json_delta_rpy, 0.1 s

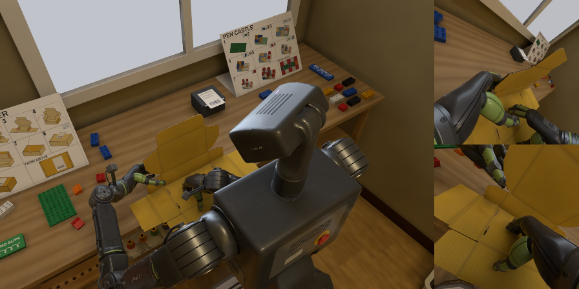R 385 44 19, 1 11 -99, 100 1 1, 84, tips 15 -3 124, 21 97 126, 3 95 125, -12 97 122, -27 96 107. L 478 118 114, -34 -90 -27, -93 28 23, 80, tips 14 1 124, 21 -94 126, 4 -94 125, -12 -94 121, -27 -94 107. Base. Camera -264 360 1082, 57 -37 -73, -55 -84 0

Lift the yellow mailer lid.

{"right": {"position": {"x": -1.0, "y": 0.0, "z": 0.2}, "grip": 1.00, "thumb": {"thumb_x": -0.1, "thumb_y": -1.2, "thumb_z": 0.0}, "index": {"index_x": 0.0, "index_y": 1.2, "index_z": 0.0}, "middle": {"middle_x": 0.4, "middle_y": 1.8, "middle_z": -0.3}, "ring": {"ring_x": 0.3, "ring_y": 1.0, "ring_z": 0.0}}, "left": {"position": {"x": -6.0, "y": 1.4, "z": -2.4}, "rotation": {"roll": 1.1, "pitch": -3.2, "yaw": -2.0}, "grip": 0.81}}
